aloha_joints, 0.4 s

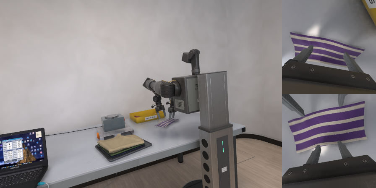R joints 94 1 -110 105 -66 -14 165, 465 9 63, 20 11 -97, 47 -88 0, 56. L joints 99 0 -129 68 -53 35 11, 569 63 61, -20 -11 -97, 47 -88 0, 100. Torso joints 703. Base. Camera -1008 878 545, 93 -35 -12, -36 -93 -11
[1.721, 0.000, -2.259, 1.181, -0.923, 0.615, 0.184, 0.91, 1.640, 0.016, -1.919, 1.837, -1.154, -0.244, 2.879, 0.51, 0.703, 0.000, 0.000, 0.000]

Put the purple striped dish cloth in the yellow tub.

[1.651, -0.008, -2.238, 1.150, -0.932, 0.560, 0.174, 0.91, 1.581, -0.011, -1.964, 1.772, -1.125, -0.285, 2.869, 0.51, 0.703, 0.000, 0.000, 0.000]
